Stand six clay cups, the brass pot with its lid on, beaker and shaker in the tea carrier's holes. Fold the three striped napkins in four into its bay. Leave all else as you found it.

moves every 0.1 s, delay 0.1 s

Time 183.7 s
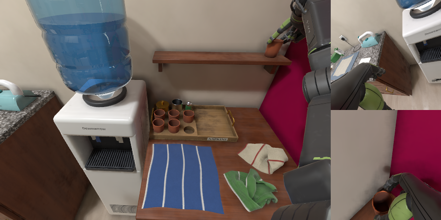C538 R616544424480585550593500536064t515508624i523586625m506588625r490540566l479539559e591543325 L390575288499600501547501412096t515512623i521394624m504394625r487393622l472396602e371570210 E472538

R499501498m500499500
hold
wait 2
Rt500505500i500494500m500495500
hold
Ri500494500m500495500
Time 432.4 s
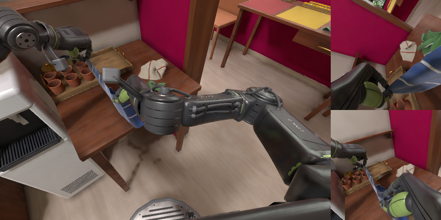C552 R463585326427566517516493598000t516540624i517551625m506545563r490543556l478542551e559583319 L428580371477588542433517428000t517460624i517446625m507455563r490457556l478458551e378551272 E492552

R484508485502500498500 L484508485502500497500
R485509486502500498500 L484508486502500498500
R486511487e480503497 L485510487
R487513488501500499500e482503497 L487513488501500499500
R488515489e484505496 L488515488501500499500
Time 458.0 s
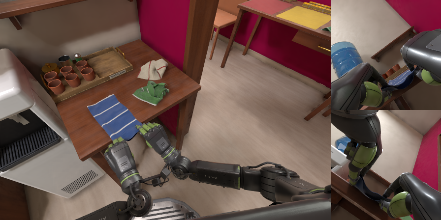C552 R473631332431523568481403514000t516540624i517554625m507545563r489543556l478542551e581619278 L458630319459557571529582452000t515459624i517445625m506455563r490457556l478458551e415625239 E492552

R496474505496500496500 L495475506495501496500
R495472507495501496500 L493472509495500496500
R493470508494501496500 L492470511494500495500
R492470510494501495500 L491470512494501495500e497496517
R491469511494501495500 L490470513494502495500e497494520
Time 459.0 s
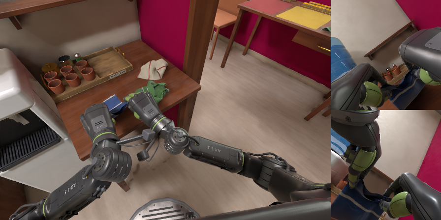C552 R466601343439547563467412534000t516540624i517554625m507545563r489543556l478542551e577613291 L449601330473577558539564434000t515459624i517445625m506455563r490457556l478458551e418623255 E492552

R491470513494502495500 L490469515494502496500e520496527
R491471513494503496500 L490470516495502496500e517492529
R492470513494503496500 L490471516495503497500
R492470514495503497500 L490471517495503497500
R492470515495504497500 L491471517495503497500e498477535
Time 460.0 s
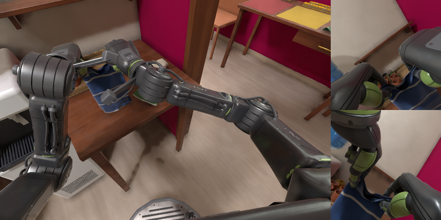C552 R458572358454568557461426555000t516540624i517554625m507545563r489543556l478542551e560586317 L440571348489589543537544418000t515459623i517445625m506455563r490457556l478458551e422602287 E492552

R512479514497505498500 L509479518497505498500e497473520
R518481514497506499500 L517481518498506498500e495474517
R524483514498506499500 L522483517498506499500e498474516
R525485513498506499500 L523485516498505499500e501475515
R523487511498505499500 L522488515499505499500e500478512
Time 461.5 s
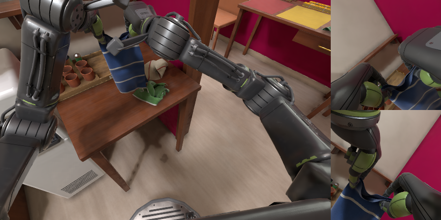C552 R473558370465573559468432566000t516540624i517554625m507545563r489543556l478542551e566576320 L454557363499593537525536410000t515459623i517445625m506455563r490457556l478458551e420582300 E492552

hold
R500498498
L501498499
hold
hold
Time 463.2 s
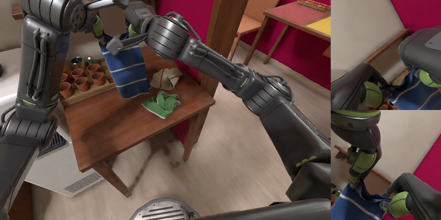C552 R473558371465573558468432566000t516540624i517554625m507545563r489543556l478542551e566576321 L454557363499593537525536410000t515459623i517445625m506455563r490457556l478458551e420582300 E492552

B551481548
B546483544
B539485537
B530489528
B519493518
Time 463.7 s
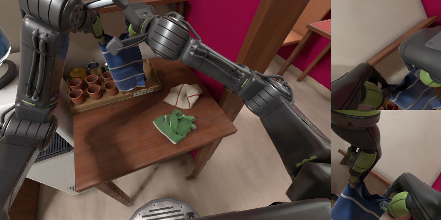C553 R473559369465573558468432566000t516540624i517554625m507545563r489543556l478542551e566575319 L455558362499593537525536410000t515459623i517445625m506455563r490457556l478458551e420582298 E492552

B507497508
hold
hold
hold
hold
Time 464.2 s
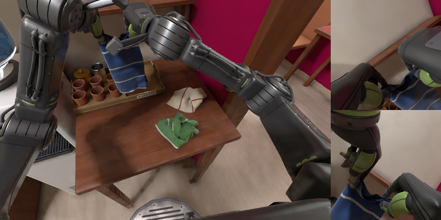C552 R473558370465573559468432566000t516540624i517554625m507545563r489543556l478542551e566576321 L455557363499593537525536410000t515459623i517445625m506455563r490457556l478458551e420582301 E492552

hold
hold
hold
hold
hold
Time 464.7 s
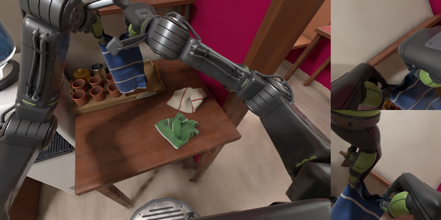C552 R473558370465573558468432566000t516540624i517554625m507545563r489543556l478542551e566576320 L455557363499593537525536410000t515459623i517445625m506455563r490457556l478458551e420582300 E492552

hold
hold
hold
R500499499 L500499499
hold
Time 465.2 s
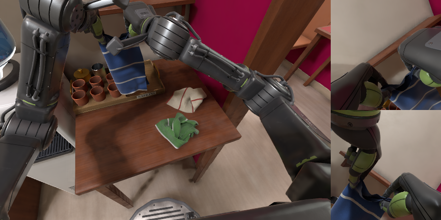C552 R473558370465573558468432566000t516540624i517554625m507545563r489543556l478542551e566576320 L455557363499593537525536410000t515459623i517445625m506455563r490457556l478458551e420582300 E492552

hold
hold
hold
hold
hold
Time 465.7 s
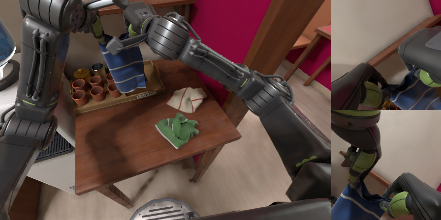C552 R473558370465573558468432566000t516540624i517554625m507545563r489543556l478542551e566576320 L454557363499593537525536410000t515459623i517445625m506455563r490457556l478458551e420582300 E492552

hold
R503499500 L503499500
R506499501 L505500503
R511499504 L510501506e501496502
R515499506 L513501508e498490503
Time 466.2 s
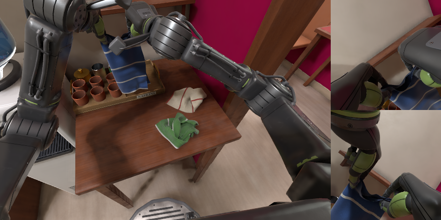C552 R476558371465573558468432566000t516540624i517554625m507545563r489543556l478542551e568576320 L457558365499593537525536410000t515459623i517445625m506455563r490457556l478458551e421581300 E492552

R518499508 L515502510e497488504
R519500509500501500500 L516503512e499489504
R517502511 L515505513e504493504
R514504512 L513505514e503493503
R510508511 L510508513e500494502
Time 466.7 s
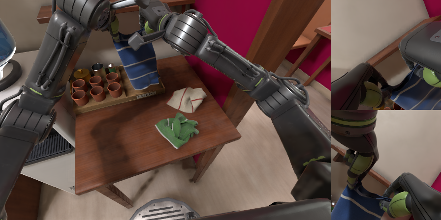C552 R484560377466573559469432566000t516540624i517554625m507545563r489543556l478542551e575576318 L464561372499593537525536410000t515459623i517445625m506455563r490457556l478458551e421576303 E492552

R507509510 L506509511e498498500
R503511508 L503512507
R502513506 L502514505
R500515503 L500515503
R499515503 L499515503
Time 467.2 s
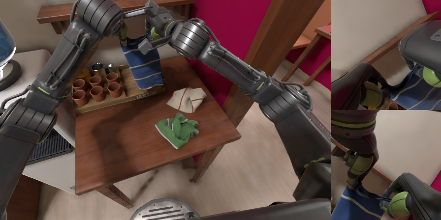C552 R487567382466573559469432566000t516540624i517554625m507545563r489543556l478542551e578580316 L467568376499593537525536410000t515459623i517445625m506455563r490457556l478458551e421577302 E492552

R497515505501500501500 L497515504
R497514507 L496514507
R496512511501500500500 L495512511501500500500
R494510514502500500500 L494511513502500500500
R493510515 L494510515
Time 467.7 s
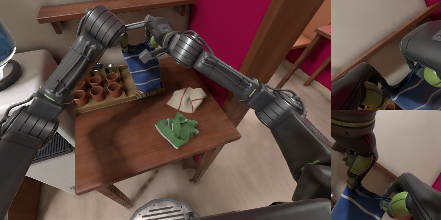C552 R484574387465572560469431565000t516540624i517554625m507545563r489543556l478542551e575584315 L465575382499592538525537411000t515459623i517445625m506455563r490457556l478458551e420581300 E492552

R494510516501500501500 L493510516502500500500
R494509516502500501500 L493509516
R494509517e490501502 L493509516502500501500
R493508517502500500500e489499503 L494508517502500501500
R493507517503500501500e488500503 L494508517502500501500
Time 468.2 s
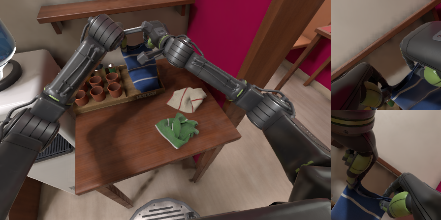C552 R481580397465570562469429563000t516540624i517554625m507545563r489543556l478542551e570585316 L461581391498591540525540412000t515459623i517445625m506455563r490457556l478458551e421582300 E492552

R494507517e487502502 L493507517503500501500
R494506517502500501500 L493507517503500501500
R494506517503500501500 L493507517503500500500
R493508517503500501500 L493507517503500500500
R493508517503500501500 L493509516503500501500
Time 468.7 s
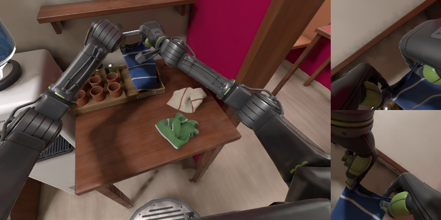C552 R477585407463567565471426560000t516540624i517554625m507545562r489543556l478542551e562587316 L457585402497590544524544413000t515459623i517445625m506455563r490457556l478458551e422582300 E492552

R494509517 L494510516
R495511515502501501500 L494511515502500501500
R495512514503500501500 L495512514503500501500
R495514513503500501500 L495514512
R496513513 L495514512502500500500e505498502
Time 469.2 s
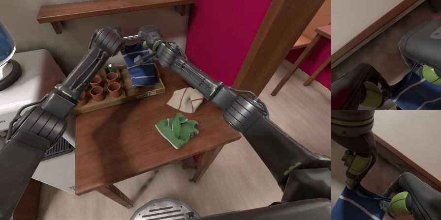C552 R474591416463564568472423557000t516540624i517554625m507545562r489543556l478542551e553588316 L454592410496588548523547415000t515459623i517445625m506455563r490457556l478458551e426582301 E492552

R496514513502500501500 L494514513503500501500
R496513513503500501500 L495514513503500501500
R496513511 L496513511502500501500
R497510509502501500500 L496510509502500501500
R498506506 L497506506
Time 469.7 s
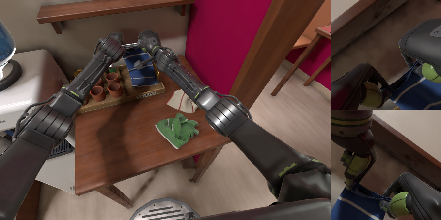C552 R472599423462561570473421554000t516540624i517554625m507545562r489543556l478542551e540589314 L452600418494586551522551417000t515459623i517446625m506455563r490457556l478458551e429582302 E492552

R498504502501500500500 L498504503
R500500500
hold
hold
hold
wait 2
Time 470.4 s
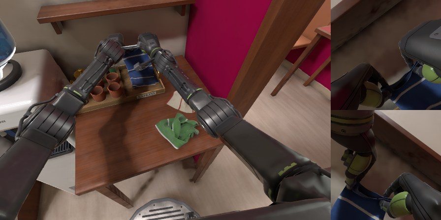C552 R471601424462560570473420554000t516540624i517554625m507545562r489543556l478542551e536589313 L451601419494586551522551417000t515459623i517446625m506455563r490457556l478458551e430582302 E492552

R502497498
R502496497
hold
hold
hold
R502499497 L501500497
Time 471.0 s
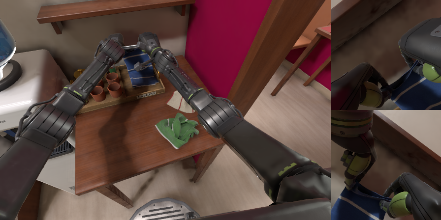C552 R471600424462560570473420554000t516540624i517554625m507545562r489543556l478542551e537589313 L451601419494586551522551417000t515459623i517446625m506455563r490457556l478458551e430582302 E492552

R503500495500501499500 L502501495499501500500
R505502491500502498500 L504502492498503500500
R506504487501502497500e515510497 L505503489498504501500
R507506484501502496500e517512496 L507504486497505501500
R507507483501502496500 L507505485497505500500
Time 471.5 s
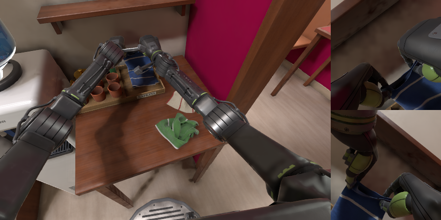C552 R474603419467561572471421554000t516540624i517554625m507545562r489543556l478542551e543594312 L453603415496587549517549414000t515459623i517446625m506455563r490457556l478458551e427584300 E492552

R507510483500503496500 L507508485497504500500
R506511484500503496500 L507509485497503500500
R506511485500503497500 L506509486498502499500
R506511485500503497500 L506511487498501498500
R506512486499503497500 L506512487
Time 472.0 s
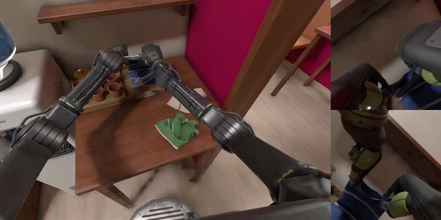C552 R477609411475563573469423556000t516540624i517554625m507545562r489543556l478542551e548603306 L457609407500589545514544411000t515459623i517446625m506455563r490457556l478458551e423590297 E492552

R506513486499503497500 L506512487498500499500
R505514486499503498500 L505512487498500499500
R505513487499502498500 L505512487498500499500
R504511488499501498500 L505512488
R504510490499501498500 L505510490499500500500
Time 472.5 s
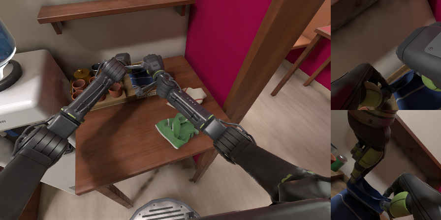C552 R480617405481566573468426559000t516540624i517554625m507545562r489543556l478542551e551609301 L459616401501591542514542410000t515459623i517445625m506455563r490457556l478458551e422595293 E492552

R503507493 L503507492499500500500
R502504495 L502504495499500500500
R501501497
hold
hold
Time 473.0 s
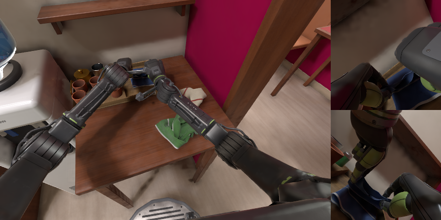C552 R481619403482566573468426559000t516540624i517554625m507545562r489543556l478542551e552610299 L460619399501591541514540410000t515459623i517445625m506455563r490457556l478458551e422597292 E492552

hold
hold
hold
R500499500
hold
R500499499
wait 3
R500500498 L500500498
R501501497 L501501497
R502502495 L501503495
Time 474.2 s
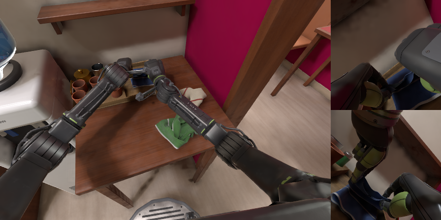C552 R481620403482566573468426559000t516540624i517554625m507545562r489543556l478542551e551611299 L460619399501591541514540410000t515459623i517445625m506455563r490457556l478458551e422597292 E492552

R503504494500501500500e503503498 L502504494
R503506493 L502506493
R503507492 L502506492500500499500
R502506492501500499500 L502506492
R502505493 L502505494e498501498
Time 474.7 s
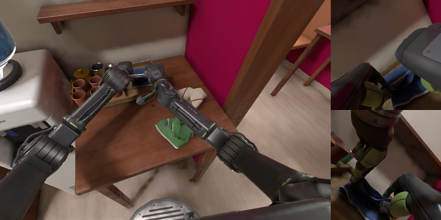C552 R482623399483566573468426559000t516540624i517554625m507545562r489543556l478542551e553613296 L461622396502591541515540410000t515459623i517445625m506455563r490457556l478458551e421600289 E492552

R501503495 L502503496
R501502497 L502501497
R501501498
hold
hold
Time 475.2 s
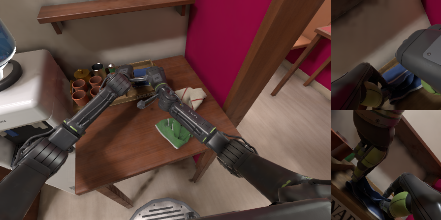C552 R483625398483566573468426559000t516540624i517554625m507545562r489543556l478542551e553614295 L462624394502591541515540410000t515459623i517445625m506455563r490457556l478458551e421600289 E492552

R500498499
Rt501516494i502484493m500500501r500500501l501500501 Lt502484494i503516494
Rt503528486i505472485r500499501 Lt504471485i505527485m500500501r500500501l501501501
Rt505534481i508467480 Lt505466481i506533480
Rt503526487i505474486m500499503r500500502l500500501 L500498499499501500500t502473487i503525486m500501503r500501502l501501502
R501498499499500500500t501508497i502492496m500500504r500500504l501498505 Lt501492496i501508496m500500504r500502504l501502503
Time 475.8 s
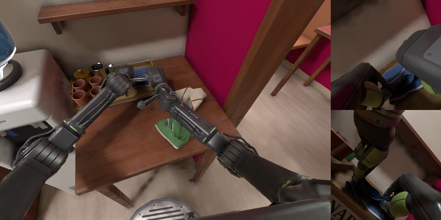C552 R482625398483566573467426559000t515542623i516554625m507545564r490543557l478542552e553614295 L462624394502592540514540409000t515459623i517446625m506455564r490458558l479459552e421600289 E492552

R501497499t500494501i500504500m500499506r500498508l501498507 Lt500505501i499496501m500500506r500502507l500501504
R501497499t499490501i498508500 L500498498t500510501i498492501m500500504l500501503
R501497498499500500500t500488502i498508501r500498503l500499504 L501497497499500500500t500511501i498491501m500500503r500500504
R501496496t500492501m500500502r500500502 L501496496m500500502r500500502l500500502
R502494494499500500500t500497500m500500502r500500501 L502494494499500500500t500503500m500500502r500500502
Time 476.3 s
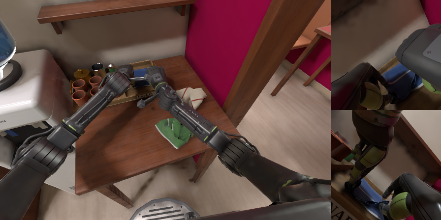C552 R483624397483567572467427560008t515531625i515562626m507544570r490540565l478539560e555614296 L462623393503592539514538409008t515469624i515438625m506455571r490460565l478461557e420599289 E492552

R503493492498500499500t500499500i500502500m500500502 L503494492498500500500t500501500i500498500m500500502r500500501l500500502
R504491490498500499500m500500502 L504492490498500499500
R505490488498500500500t500499500m500500502 L503489488498500499500t500501500m500500501
R506488487498499500500 L504487486m500501501l501500501
R506485487498499500500 L504485485499500500500
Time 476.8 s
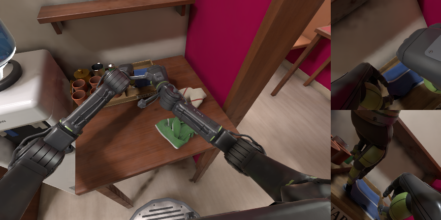C552 R485620392483570570467430563010t515529624i515564626m507544574r490540566l478539560e561613296 L464619388504593536514535408010t515471624i515436625m507456573r490460566l478461559e418599288 E492552

R507483487498498501500 L504483484m500501501
R508482486498498502500 L503481483499500500500
R509481485499498502500 L503481482
R508481485499498502500 L503481483499500500500
R508482487499498502500e516493503 L504483484
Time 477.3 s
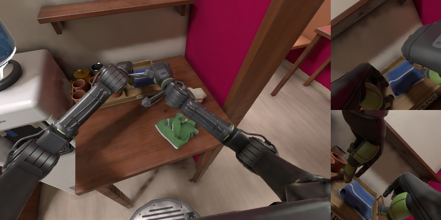C552 R489610385479571567466430563010t515529624i515564626m507544574r490540566l478539560e569612296 L466610379504594535515534407010t515471624i515436625m507456574r490460566l479461559e416599287 E492552

R506485489499498501500 L503485487
R505490492499499501500 L502489491
R503493495 L501493494
R501496497 L500496496
hold
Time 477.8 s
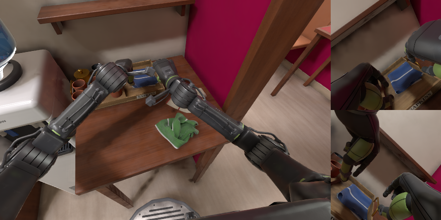C552 R491606381477572566467431564010t515529624i515564626m507544574r490540566l478539560e574610296 L466605375504594535515534407010t515471624i515436625m507456574r490460566l479461559e415599287 E492552

hold
hold
B497501497
B488506488
B475512475
R499496495 B463518463
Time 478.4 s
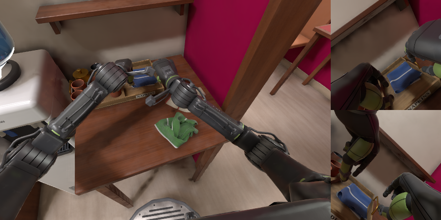C553 R491606380477572565467431564010t515529624i515564626m507544574r490540566l478539560e573610291 L466606374503594534514533407010t515471624i515436625m507456574r490460566l479461559e414598284 E492552

B454523454
B448526448
B445527445
B447527446
B452525450
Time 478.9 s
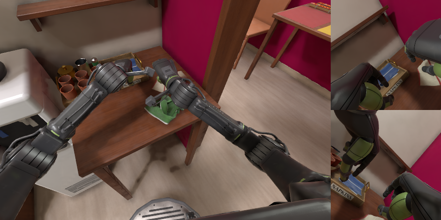C552 R491605381477572566467431564010t515529624i515564626m507544574r490540566l478539560e574610292 L466605375504594535514534407010t515471624i515436625m507456574r490460566l479461559e415599287 E492552

B459521458
B469515468
B481509481
R501501502499500500500
L502501503499500500500
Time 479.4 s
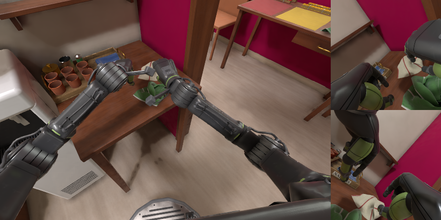C552 R491605382477571566466430564010t515529624i515564626m507544574r490540566l478539560e574610298 L467605376504594535515534407010t515471624i515436625m507456574r490460566l479461559e415599289 E492552

L501501503
R501499500
hold
hold
hold
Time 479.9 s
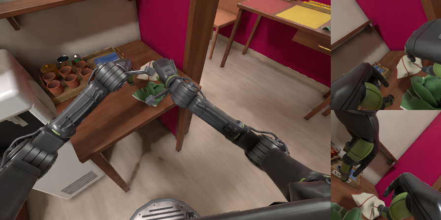C552 R491606381477572565466431564010t515529624i515564626m507544574r490540566l478539560e574610296 L466605375504594534514533407010t515471624i515436625m507456574r490460566l479461559e415598287 E492552

hold
hold
hold
R502498498499500501500 L501499499500501501500
R505497497498499503500 L501499500499503502500t500501500i500498500
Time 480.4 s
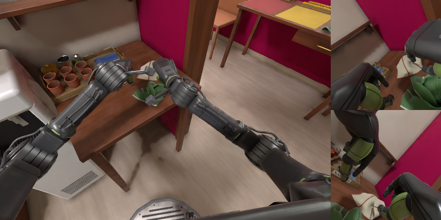C552 R491606381477572565467431564010t515529624i515564626m507544574r490540566l478539560e574610296 L466605375504594534514533407010t515471624i515436625m507456574r490460566l479461559e415598288 E492552

R509495496495498505500 L503499501498506503500
R513494496493498507500 L504499503497508505500t500502500i500498500
R516493495492497509500 L505499503496510506500
R518493494491497511500 L505499504495511507500t500502500i500498500
R519492494490497511500 L506499504495512507500t500502500
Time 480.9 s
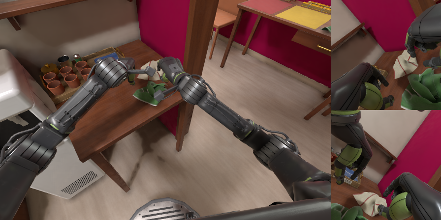C552 R497603379465575556472435571010t515529624i515564626m507544574r490540566l478539560e583607295 L468606376500596529499529404013t515473624i516434625m507456574r490460566l479461559e415594291 E492552

R518493494490496511500t500499500i500501500 L506499504495512507500t500502500i500497500
R518492494490496511500 L506500504495512507500t500502500i499498500
R519492494490496511500 L506500504495512507500t500502500i499498500
R519492494490497511500 L505499504495512507500t500502500
R518493494490497511500 L505499504495512507500t500502500i500498500
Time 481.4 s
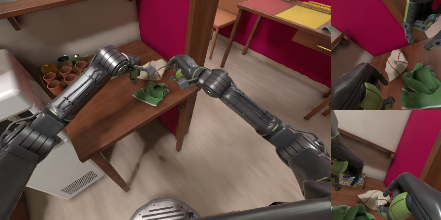C552 R506600376446575538480444581011t515528624i515565626m507544574r490540566l478539560e596600292 L471606379491598520474517405017t515476624i515431625m507456574r490460566l479461559e417588296 E492552

R517493493490496510500 L506501503496513507500t500502500
R517492494490496509500 L506502504497513506500t500502500i500498500
R515492494490495508500 L506504505498513505500
R514492495490495507500 L507505505499513505500t500502500i500498500
R513491495490495506500 L508508505500514504500
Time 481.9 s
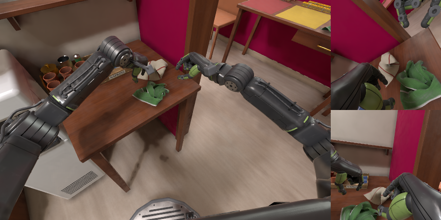C552 R515596372431570520482457589011t515528624i515565626m507544574r490540566l478539560e607590290 L474608382484597516450506413021t515478624i515428625m507456574r490460566l479461559e420583299 E492552

R512490495490494505500e514477501 L509509505500515503500t500502500i500498500
R512490495490494505500 L509510505501515503500
R512490495490494505500 L509510506501515503500t500502500i500498500
R511491494490494504500 L509510506501515503500
R511491495490494504500 L508509505501514502500t500502500i500498500
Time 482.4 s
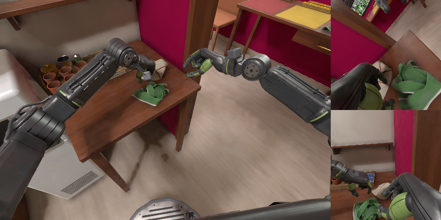C552 R521592369424565500476472593011t515528624i515565626m507544574r490540566l478539560e612581290 L479613385482596521428502430025t515480624i515425625m507457574r490460566l479461559e424582301 E492552

R509492495491494504500 L507508504501513502500i500499500
R507492495493495504500 L506507504501511502500
R505494496495496503500 L505505502500508501500
R503496497497498501500 L503502501500505501500
R501498498498499500500 L500500500
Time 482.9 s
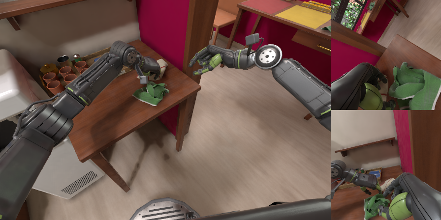C552 R526588367421559485469483594011t515528624i515565626m507544574r490540566l478539560e612581290 L483618388483595525416500446027t514482624i515424625m507457574r490460566l479461559e428581302 E492552

hold
hold
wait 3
R498499499
hold
L498499498
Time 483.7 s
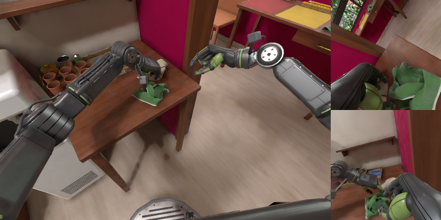C552 R526588367421559484469484594011t515528624i515565626m507544574r490540566l478539560e612581290 L483618388483595526415499447027t514482624i515424625m507457574r490460566l479461559e428581302 E492552

hold
L499499499
hold
hold
L499500499
L498503500
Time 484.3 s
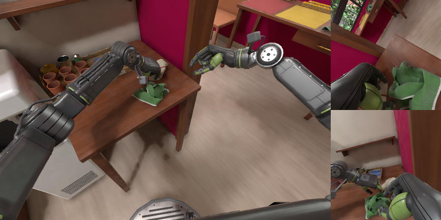C552 R526588367421559484469484594011t515528624i515565626m507544574r490540566l478539560e612581290 L483618388483595526415499447027t514482624i515424625m507457574r490460566l479461559e428581302 E492552

L498506500
L498508501
L498510502501501500500
L497511502
L497511502
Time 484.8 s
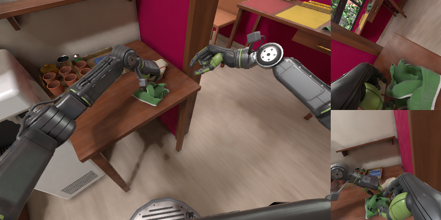C552 R526588367421559484469484594011t515528624i515565626m507544574r490540566l478539560e612581290 L482623389483595526415499448027t514482624i515424625m507457574r490460566l479461559e429583302 E492552

L497510502
L498509501
L498506501
L499503500
L499502499
